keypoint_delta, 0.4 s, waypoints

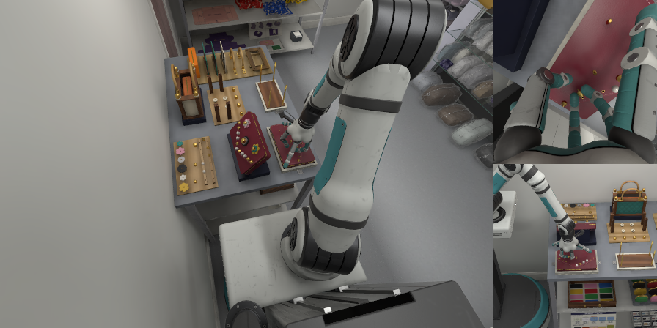R 194 757 523, -14 99 1, 99 14 -7, 24, tips 0 -20 145, 109 -35 133, 12 14 146, -13 17 146, -106 -34 136. Base. Head -12 60. Camera 825, 0 87 50, 100 0 0

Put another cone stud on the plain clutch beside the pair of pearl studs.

R491501500522506500513499500t500499500i500500500m499500499r501500500l496499496 B500500500
